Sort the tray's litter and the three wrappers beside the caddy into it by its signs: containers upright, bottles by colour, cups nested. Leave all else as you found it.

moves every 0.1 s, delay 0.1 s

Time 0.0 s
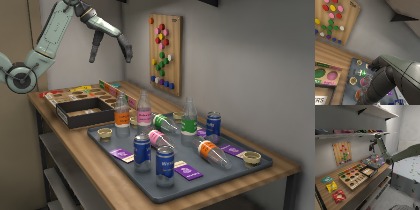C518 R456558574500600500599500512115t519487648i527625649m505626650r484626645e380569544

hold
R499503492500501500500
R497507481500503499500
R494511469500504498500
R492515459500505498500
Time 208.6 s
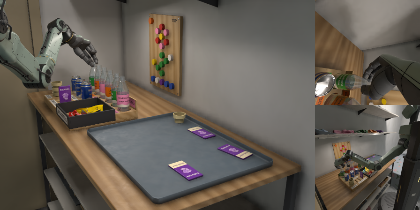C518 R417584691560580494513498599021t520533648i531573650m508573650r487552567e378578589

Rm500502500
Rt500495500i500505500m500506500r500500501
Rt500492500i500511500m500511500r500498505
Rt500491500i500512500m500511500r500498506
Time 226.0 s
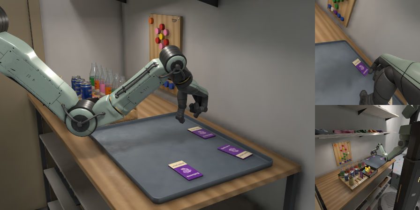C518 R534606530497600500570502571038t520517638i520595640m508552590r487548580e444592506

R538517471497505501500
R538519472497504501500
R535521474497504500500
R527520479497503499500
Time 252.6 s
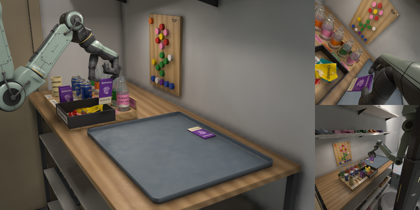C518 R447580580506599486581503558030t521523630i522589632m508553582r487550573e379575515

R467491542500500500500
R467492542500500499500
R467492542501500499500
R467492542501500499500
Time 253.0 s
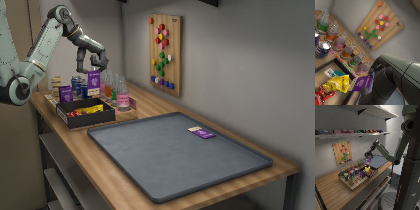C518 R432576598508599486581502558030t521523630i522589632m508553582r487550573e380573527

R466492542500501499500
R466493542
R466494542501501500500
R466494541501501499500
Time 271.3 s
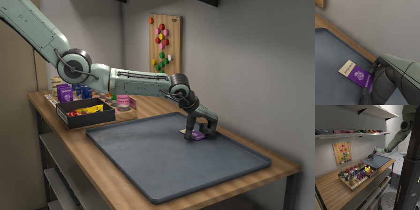C518 R541629546497600504585500553029t521523631i522589631m508553581r487550572e436553514

R500488500t500502499m500500501r500500501
R500484500t500502499i500499499
R500482500
R500478500
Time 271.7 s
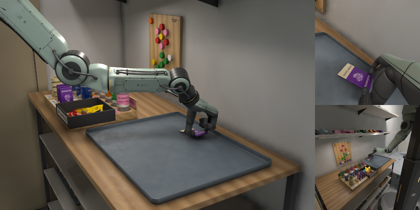C518 R541623546498600504585500553029t521523631i522589631m508553582r487550573e435555514

R499473501
R492468505499499500500
R482465509498499500500
R471468515497499500500
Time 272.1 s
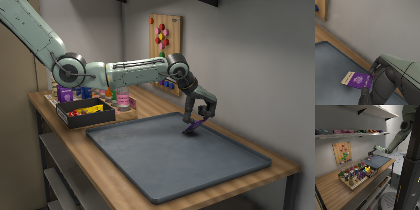C518 R536607549499600502584500554029t521523631i522589631m508553582r487550573e430558514

R463474520497499501500
R458479522497498501500
R456482523496498500500
R455484524496498500500
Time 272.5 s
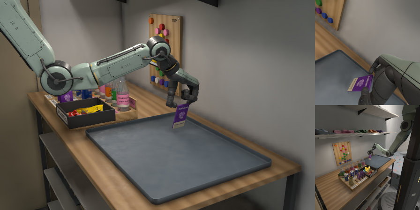C518 R519599557499600497583502555029t521523631i522589631m508553582r487550573e417565518

R454484524496498501500
R453484524496498501500
R453485524496498500500
R454486524496498500500
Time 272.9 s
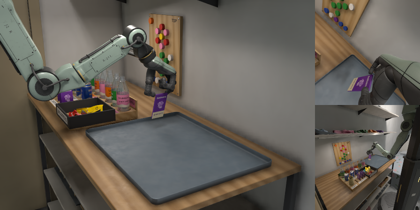C518 R499591567501600491582504557029t521523631i522589631m508553582r487550573e405569520

R454486524496498500500
R453486524496498500500
R453486525496498500500
R454486525496498500500
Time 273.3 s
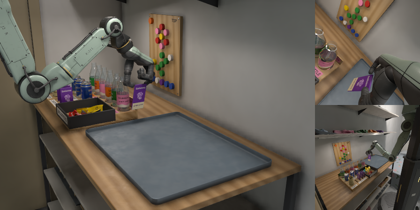C518 R478585577503599486581506559029t521523631i522589631m508553582r487550573e396572523

R455486526497498500500
R456486528498498499500
R456486529498498499500
R457486531498498499500
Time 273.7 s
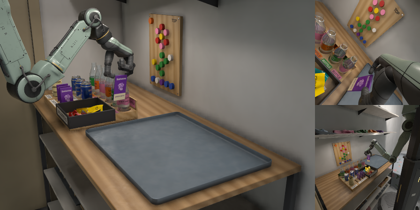C518 R459578589506598482579507560029t521523631i522589631m508553582r487550573e390572526

R458486533498498499500
R459487534499499498500
R460487534500499498500
R460487533500498498500
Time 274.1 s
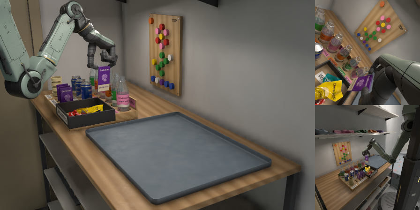C518 R439571605510598481578504562029t521523631i522589631m508553582r487550573e386571534

R460487534500498498500
R460488534501499498500
R461489535501499497500
R461489535501499497500
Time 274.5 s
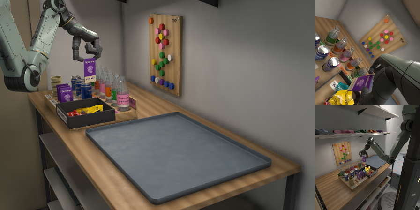C518 R423567618515597481577500563029t521523631i522589631m508553582r487550573e381568545

R461490535501499497500
R461492534501499497500
R460493534501500497500
R460496535501501498500
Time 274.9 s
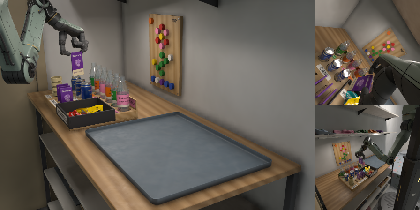C518 R406563634520596482577496564029t521523631i522589631m508553582r487550573e373563556

R460500535500502498500
R462510533499503499500
R464520529498505501500
R471533522496507501500
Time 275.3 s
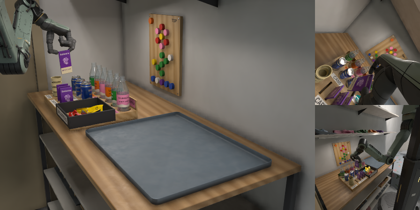C518 R387569650520595478581496558029t521523631i522589631m508553582r487550573e364556566

R480543514496507501500
R488549508497505501500
R494550504498504501500
R497543502499503501500
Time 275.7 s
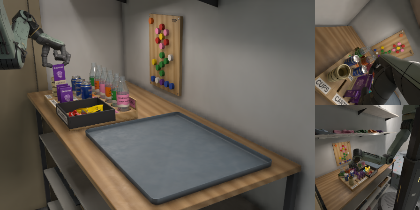C518 R381590653518594470586500551029t521523631i522589631m508553582r487550573e362554568

R499532501500502501500
R499517500
R500505499
R500500499501500500500
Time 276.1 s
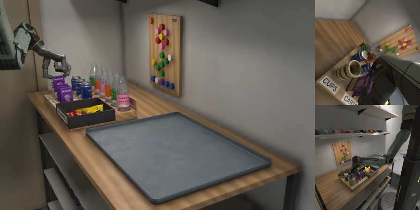C518 R381596653517594470587500550029t521523631i522589631m508553582r487550573e362555568

hold
hold
R501500501499501501500
R502500501499502501500
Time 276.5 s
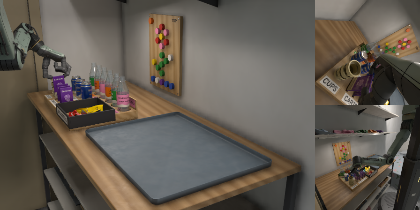C518 R381596653517594470587501550029t521523631i522589631m508553582r487550573e362554568

R503501501499502501500
R502503501499501501500
R502503500
R502503499
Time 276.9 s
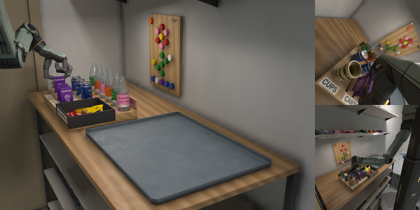C518 R382597653515594469588502548029t521523631i522589631m508553582r487550573e362554569

R502503499
R502503499
R502503499
R501503499
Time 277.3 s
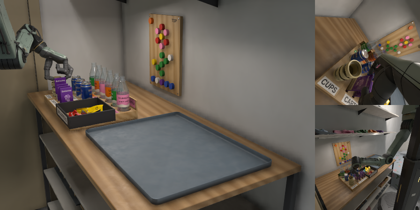C518 R383599653515594469588502548029t521523631i522589631m508553582r487550573e363554569

R500504500
R499504500
R499503500
R499503500
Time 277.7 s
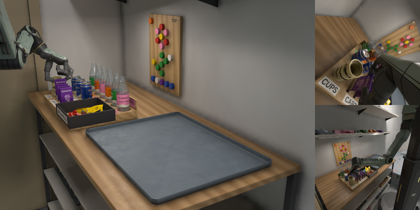C518 R383600653515594469588502548029t521523631i522589631m508553582r487550573e363554568

R499503500
R499501500
hold
hold
hold
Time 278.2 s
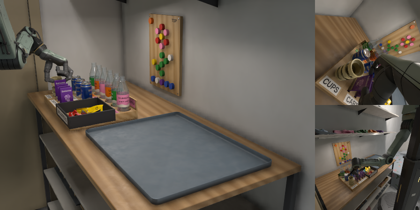C518 R382601653515594469588502548029t521523631i522589631m508553582r487550573e363554568

hold
R500499500
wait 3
R500503500
R500507500
R500509499
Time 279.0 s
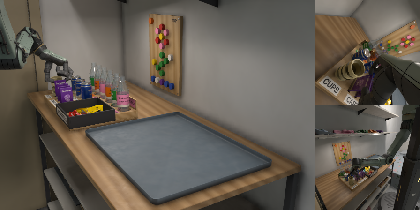C518 R382602653515594469588502548029t521523631i522589631m508553582r487550573e363554568

R500508499i500499500
Rt500501500
R500500500t500500501i500500501
R500499500t500499502i500501502
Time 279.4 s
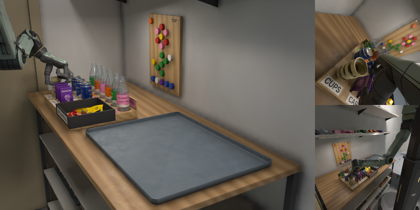C518 R382604653515594469588502548029t521523631i522589631m508553582r487550573e363554568

R500498500t499498503i499502503
Rt498496506i499504506m500500502r500499502
Rt498495507i499503507m500500505r500499504
Rt498497505i499504507m500500506r500499505
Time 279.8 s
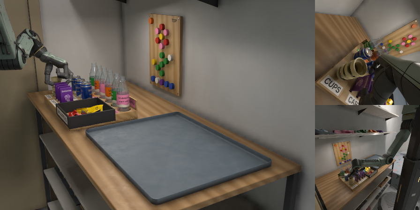C518 R382604653515594469588502548035t520519637i521594638m508553584r487549575e363554568

Ri499503504m500500505r500499504
R500499500m500500503r500500503
R500493500t501499501
R500486500t501497502i500501501m500500501r500500501
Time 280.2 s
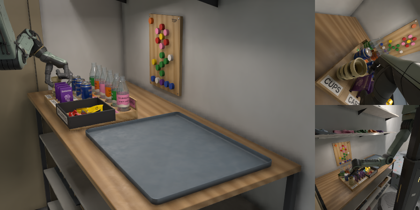C518 R382602653515594469588502548038t519517640i520597642m508553589r487549579e363554568

R500477501t501495507i500504507
R499468502501500500500t500493508i500506508
R497460505503498499500t496491506i500509506
R495455508505496498500t498490503i500510502
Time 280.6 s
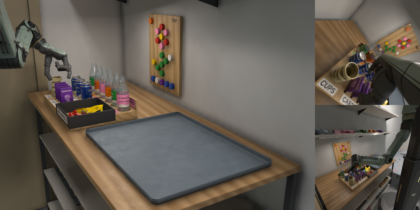C518 R382589655516595472587500549050t519509648i519604649m508553589r487548580e362553570

R494453510506496497500t500489501i500511501
R493454511507495497500t503490500i500508500
R493455512508494497500t502494500
R493458512508495496500
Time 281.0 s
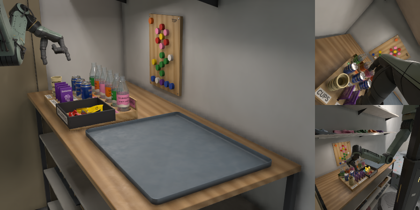C518 R379566661522596486582489556068t520497649i519615650m508553589r487548580e359551572

R494466510507496497500
R496477507505497498500
R498488504503498499500
hold
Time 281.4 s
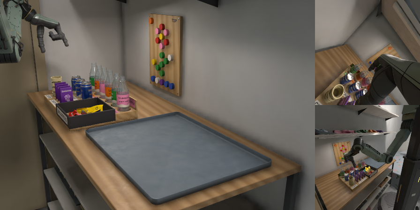C518 R377557664525596493579484558068t519497649i519615650m508553589r487548580e357549574

hold
hold
hold
hold
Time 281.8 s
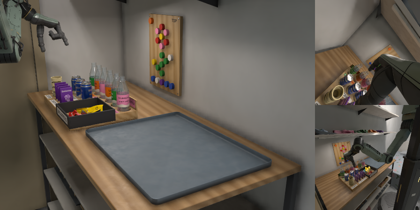C518 R377557664525596493579483559068t519497649i519615650m508553589r487548580e357549574

hold
hold
hold
hold
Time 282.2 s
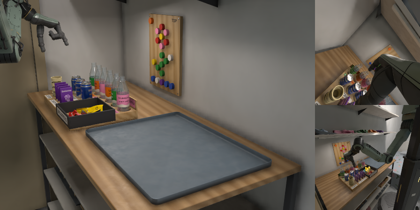C518 R377558664525596493579483559068t519497649i519615650m508553589r487548580e357549574

done
